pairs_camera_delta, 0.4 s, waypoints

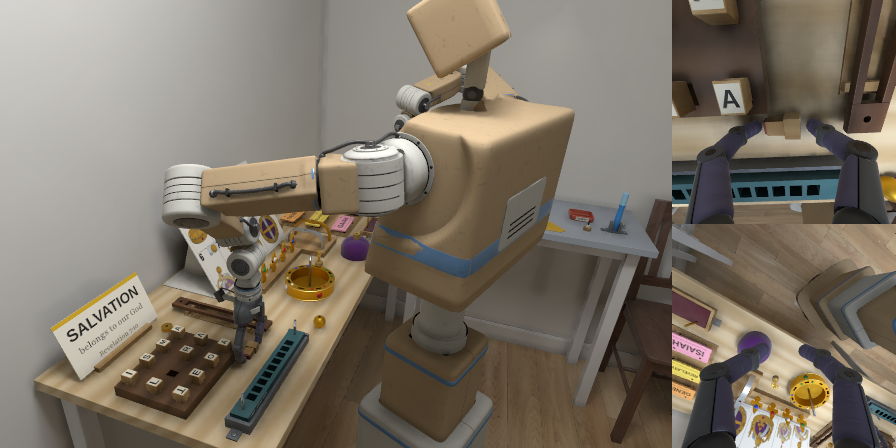R 192 -64 1364, -4 91 42, 16 42 -89, 34, tips 0 -26 146, 0 25 147. L -198 288 1046, -4 91 42, 34 -38 86, 52, tips 0 35 146, 0 -34 146. Base. Camera 725, 4 -91 -42

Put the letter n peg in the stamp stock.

R: grip=-1 thumb thumb_x=+0 thumb_y=+0 thumb_z=+0 index index_x=+0 index_y=+0 index_z=+0 | L: position x=+4 y=-39 z=-6 rotation rx=+0.4 ry=-9.5 rz=-4.5 grip=-9 thumb thumb_x=+0 thumb_y=-5 thumb_z=+0 index index_x=+0 index_y=+5 index_z=+0 | base forward=+0 left=+0 turn_left=+0.0
